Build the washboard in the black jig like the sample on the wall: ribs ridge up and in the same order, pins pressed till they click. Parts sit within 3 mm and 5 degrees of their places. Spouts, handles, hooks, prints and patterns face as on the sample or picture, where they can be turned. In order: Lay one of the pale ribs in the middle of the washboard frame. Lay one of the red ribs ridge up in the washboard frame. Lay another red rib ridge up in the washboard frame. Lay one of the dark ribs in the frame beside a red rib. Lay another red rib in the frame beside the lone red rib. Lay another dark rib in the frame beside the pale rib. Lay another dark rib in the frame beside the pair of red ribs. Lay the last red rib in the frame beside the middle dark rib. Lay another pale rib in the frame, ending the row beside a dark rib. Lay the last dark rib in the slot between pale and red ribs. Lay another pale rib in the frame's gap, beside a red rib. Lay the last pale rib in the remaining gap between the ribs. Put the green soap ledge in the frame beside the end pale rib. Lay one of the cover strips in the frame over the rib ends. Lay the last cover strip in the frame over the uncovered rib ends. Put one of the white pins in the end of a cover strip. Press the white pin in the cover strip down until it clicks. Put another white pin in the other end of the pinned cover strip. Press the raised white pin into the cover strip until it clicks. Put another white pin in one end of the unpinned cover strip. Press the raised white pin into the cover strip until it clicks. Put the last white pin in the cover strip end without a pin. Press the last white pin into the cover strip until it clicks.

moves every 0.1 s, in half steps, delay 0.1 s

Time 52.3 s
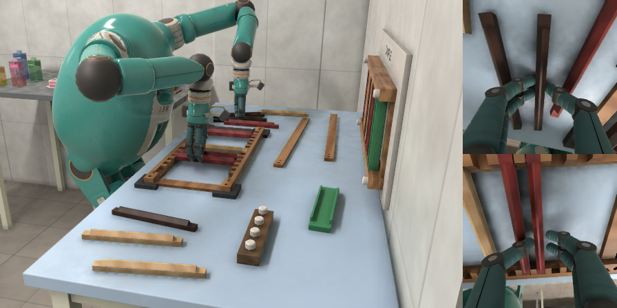C521 R481605532497600498476497403018t500483645i512517647m488518647e435543477 L512610639499600501504501400013t500516646i512486647m488486647e515520706

Rt500494502 Lt500496498i500503498m500503498
Lt500492496i500506497m500506497
Rt500493502 Lt500489496i500508497m500508497
R501498502 L501496502t500490496
R501490502 L500490500m500508497
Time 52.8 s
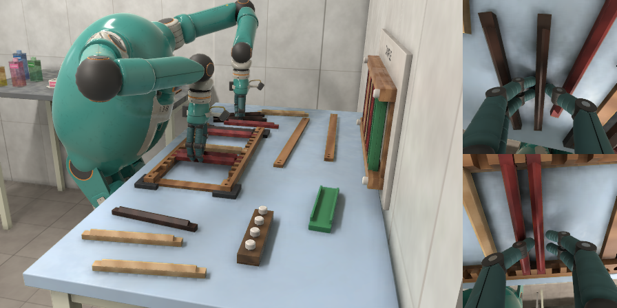C521 R481605532497600498476497403017t500483645i512517647m488518647e435543477 L512610639499600501504501400011t500515645i512487646m488487646e515520706

R501478502t500493502 L500478500
R499466498 L499466498
R494464477t500499500 L496456483
R488472445500502500500t500504499 L490450458500504500500
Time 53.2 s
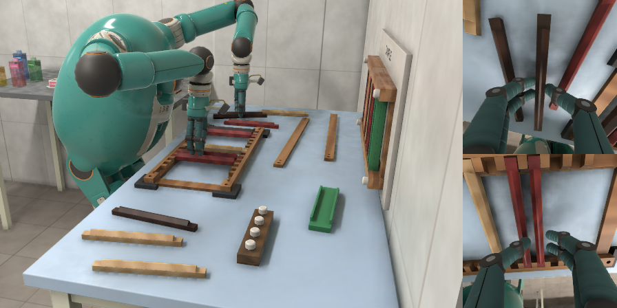C521 R481600532497600498476497403024t500476647i512517647m488518647e434541477 L512604638499600501504501400011t500515645i512487646m488487646e514517707

R482482419502504499500t500505499 L484456433500508500500e519472437
R479492405502504499500 L480474409499510498500e529478409
R479498397502506499500 L476488397499510498500e532490392
R478500396m500499500 L477496394500510500500e527500386
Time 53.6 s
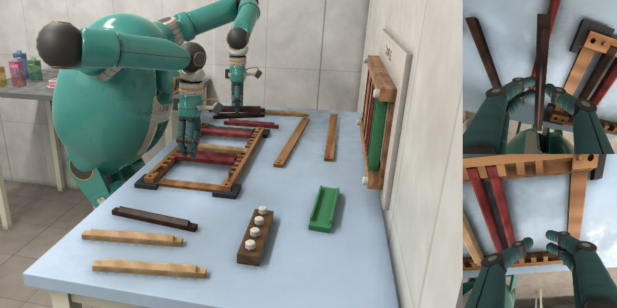C521 R477596514498600499473498404020t500481646i512517647m488518647e418526476 L508596622500600500498500400011t500515645i512487646m488487646e518512694

R476500397499504498500 L477500394500510500500e518502387
R476498397499504498500 L477498394499510498500
R476500397500504500500 L475502395499510498500
R478500396499504498500e474476516 L477500394499512498500
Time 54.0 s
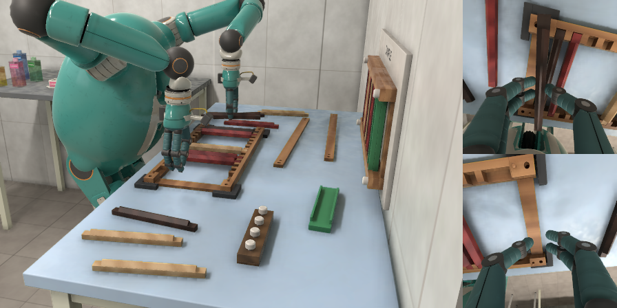C521 R471596491498600499470499405019t500481646i512517647m488517647e405511482 L503596599500600501490501400011t500515645i512487646m488487646e522512669

R477500398499504498500 L477500394499512498500
R477500398500504500500 L475500395499510498500
R478502403500506500500 L477504401499510498500
R479508412 L479508412497510500500
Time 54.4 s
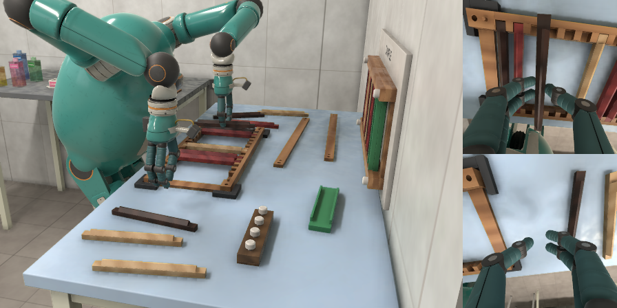C521 R466596468498600500466499406019t500481646i512517647m488517647e401508485 L497597575502600501482501402011t500515645i512487646m488487646e519515646

R484514428499502498500 L485514430497508500500
R489518449499502498500 L490520451499504498500e479512453
R493518469 L494522470499502498500
R497518485 L498520487
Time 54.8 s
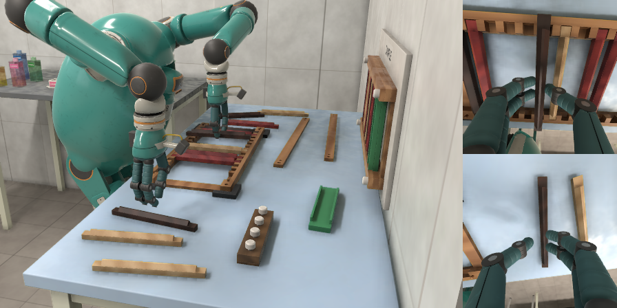C521 R463599454499600500464499407019t500481646i512517647m488517647e402509483 L494600561502600500477501403011t500515645i512487646m488487646e513519631

R499514496 L500514497
R502508499 L501508502
hold
L500502500
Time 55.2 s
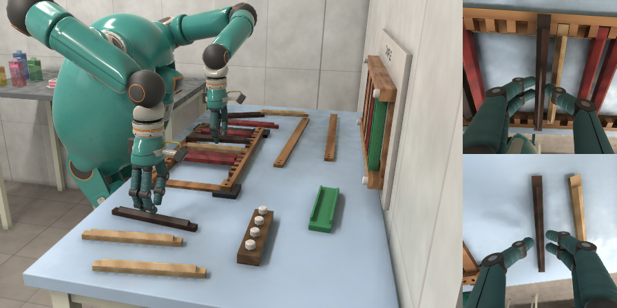C521 R463602453499600499464499407019t500481646i512517647m488517647e403511483 L494603560502600500477500403011t500515645i512487646m488487646e513521629

hold
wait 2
R500516500500502500500t500497500i500504500m500504500 L498504501503500498500
R500530500 L497508502505502497500
R500530500 L498508501
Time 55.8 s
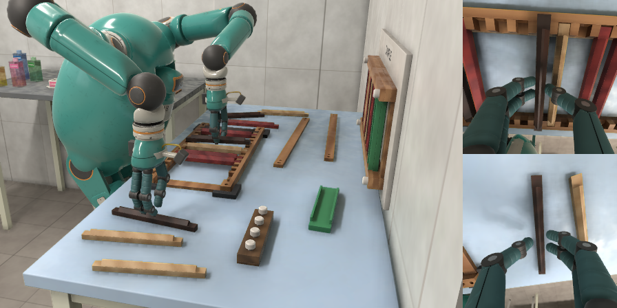C521 R463604453499600499464499407022t500480646i512519647m488518647e403511482 L494604561503600501477502403011t500515645i512487646m488487646e512521628

R500524500 L498506501502500499500
R500516500 L496504501
R498510501 L496504501
R500506500 L497504500500500503500
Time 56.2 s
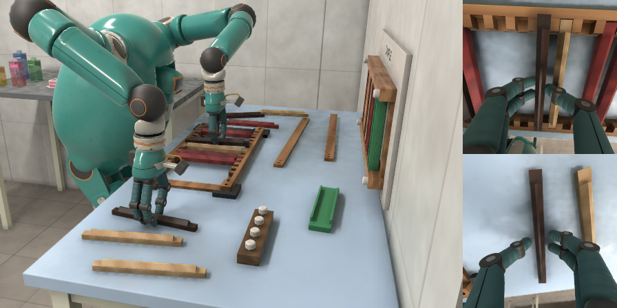C521 R463609453499600499463499407026t500478646i512521647m488521647e404514481 L493605561504600502476503403011t500515645i512487646m488487646e512522627

L500508500501500504500
L500506500501500504500
L500504500
Rt500499499 L500500500501500502500
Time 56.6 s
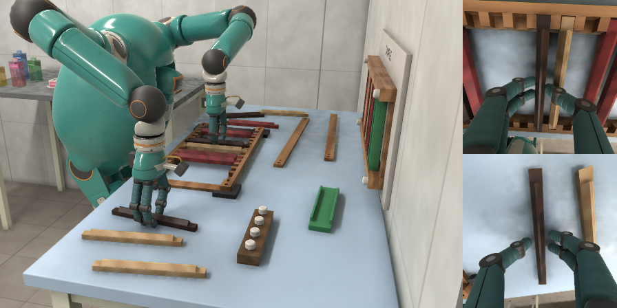C521 R463609453499600499463499407026t500478646i512521647m488521647e404514481 L493606561502600502476503403011t500515645i512486646m488487646e512523627

L500500500
hold
hold
Rt500503500i500495499m500495499 Lt500493498i500506498m500506498
Rt500504501i500494500m500494500 Lt500498499i500502499m500502499
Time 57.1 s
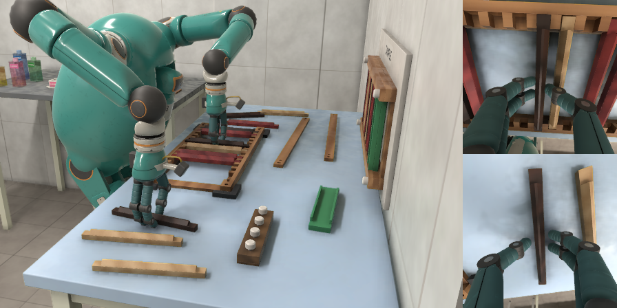C521 R463609453499600499463499407026t500477645i512521647m488520647e404514481 L493606561501600503476503403011t500515645i512486646m488487646e512524627

Lt500501500i500499500m500499500
Rt500504500i500495500m500495500 Lt500502500i500498500m500498500
Rt500506500i500494500m500494500
Rt500506500i500494500m500494500
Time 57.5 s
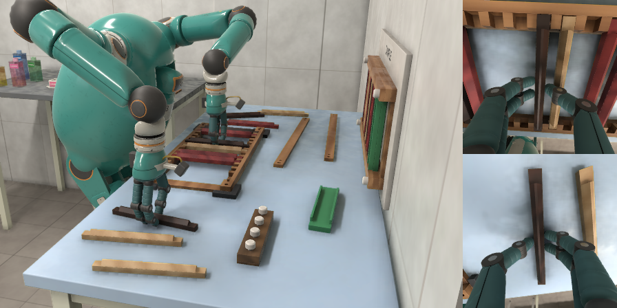C521 R463609453499600499463499407015t500482646i512515647m488514647e404514481 L493606561501600503476503403014t500516645i512484647m488485647e512524627

Rt500501500i500497500m500499500
Rt500505498i500497498m500496498
Rt500509496i500494497m500493497 Lt500502500
Rt500512495i500492496m500491496
hold
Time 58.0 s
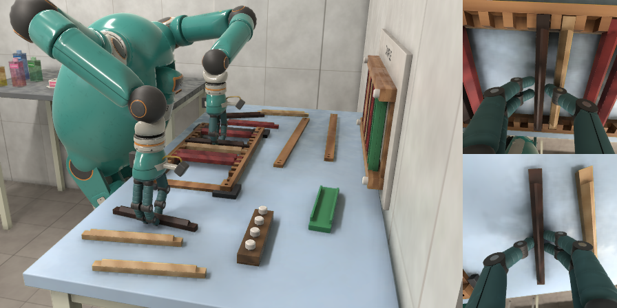C521 R463609453499600499463499407012t500484646i512513647m488512647e404514481 L493606561501600503476503403015t500516644i512484647m488484647e512524627

R500494500t500512495i500491496m500491496 L502494499
R500484500i500491497 L500484500t500503501
R500470503 L501472502t500501501i500499500m500499500
R500460507 L504464509
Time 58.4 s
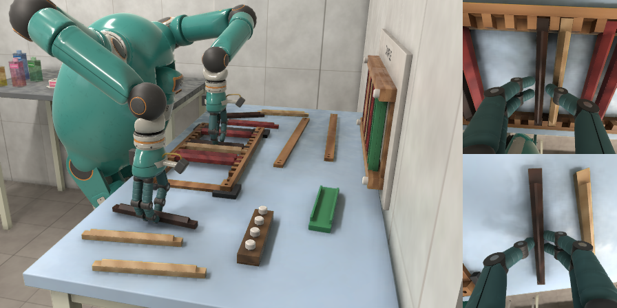C521 R463607453499600499463499407011t500484645i512513647m488512647e404513481 L493604561501600503476503403017t500518645i512484647m488484646e512523628

R508454529500498500500 L515464536
R518454556 L527470562498500501500
R523466577500496500500 L533482575
R525484588502496499500 L534494579
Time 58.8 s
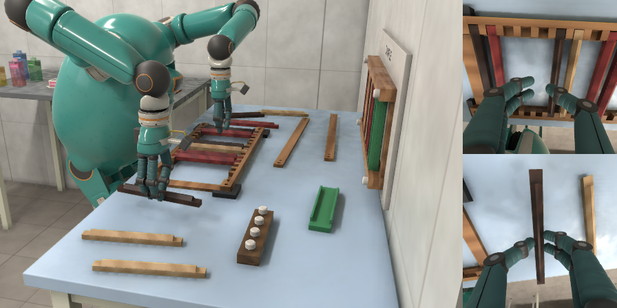C521 R465598461500600499465499406011t500484645i512513647m488512647e402509484 L497597570501600502476502403017t500518645i512483647m488483647e516518636

R527496591500496497500 L534500579
R527498591500494497500e504514492 L535500578500500500500e519490582
R527500591e511522488 L536500580e514490583
R527500591500496500500 L534500579e510494584
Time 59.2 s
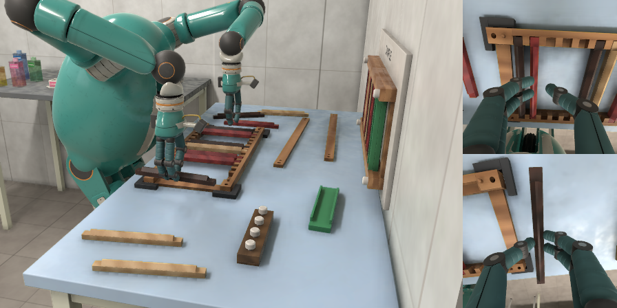C521 R471596481501600499468499405011t500484645i512513647m488512647e401508484 L505596588501600501476501403017t500518645i512483647m488483647e521515654

R526502592500494500500 L534502579500500503500e505498584
R527498591500494497500 L535500578
R527500591502496499500 L534502579
R527500591502496499500 L534500579500500500500
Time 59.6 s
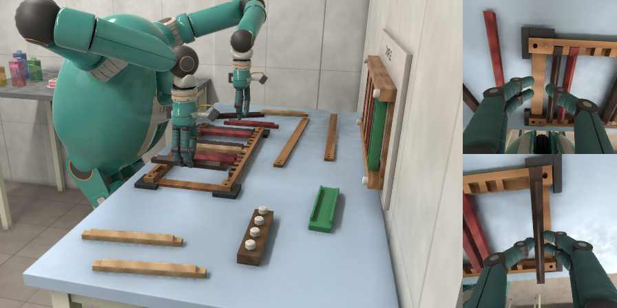C521 R477596501502600499472499404011t500484645i512513647m488512647e407515480 L513596605500600501476500403017t500518645i512483647m488483647e523515673

R527506586500496500500 L534506576
R524508579500496500500 L533512572
R518514561502496499500 L525518556500498500500
R513518542 L516522537e491506533
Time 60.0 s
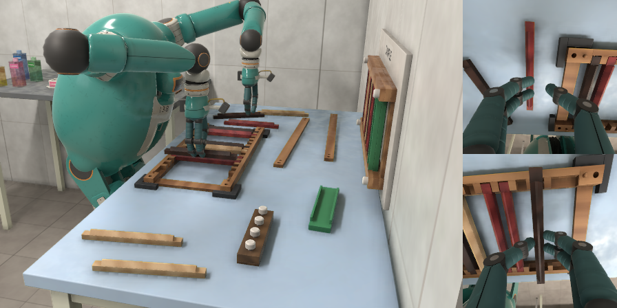C521 R483598520503600499475500403011t500484645i512513647m488512647e421529476 L520598621500600500476500403017t500518645i512483647m488483647e520516691

R506520523 L508522519
R503518508 L505518507
R500514500 L501512502
L500506500
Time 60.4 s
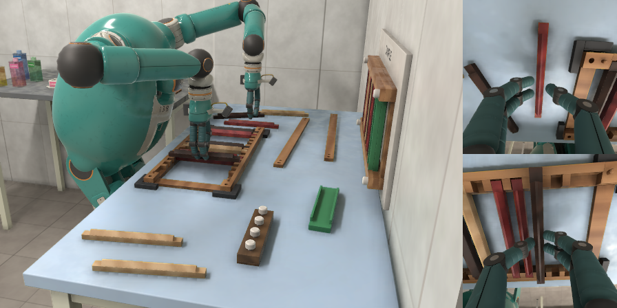C521 R485602524503600499476500403011t500484645i512513647m488512647e427536475 L522603625500600500477500403017t500518645i512483647m488483647e519518696

hold
hold
hold
R500506500494496502500 L500514500t500504500i500496500m500496500
R497510500490494502500 L497528500498502501500
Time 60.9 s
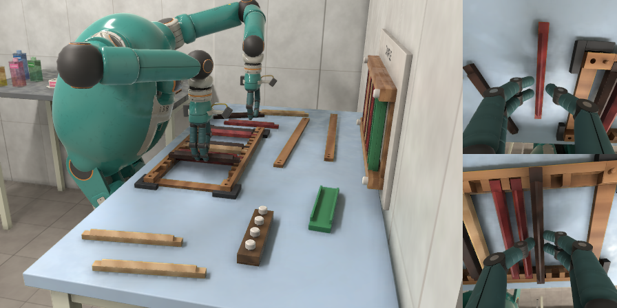C521 R485602524503600499476500403011t500484645i512513647m488512647e427536475 L522603625500600500477500403017t500518645i512483647m488483647e520519695

R498510501 L499530498m500496500
R498506501 L500522500500500500500
R496504501 L500516500
R494502499 L500510500
